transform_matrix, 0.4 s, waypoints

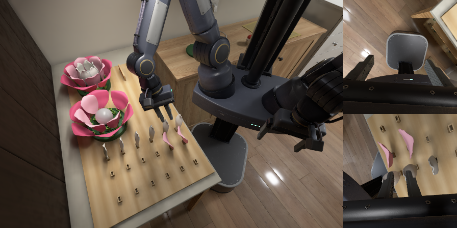R 326 -275 157, 5 38 -92, 49 -82 -31, 23. L 302 101 203, 0 0 -100, 0 -100 0, 100. Base. Camera 666 -121 684, -55 -22 -80, -39 92 2
right matrix: 0.873 0.486 0.048 0.326 0.433 -0.817 0.381 -0.275 0.224 -0.312 -0.923 0.157; gripper: 0.023
left matrix: 1.000 0.001 -0.004 0.302 0.001 -1.000 0.002 0.101 -0.004 -0.002 -1.000 0.203; gripper: 0.100
base: 0.000 0.000 0.000

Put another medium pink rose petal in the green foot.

right matrix: 0.851 0.525 0.022 0.327 0.472 -0.782 0.407 -0.235 0.231 -0.336 -0.913 0.135
left matrix: 1.000 0.000 -0.002 0.301 0.000 -1.000 0.001 0.101 -0.002 -0.001 -1.000 0.203
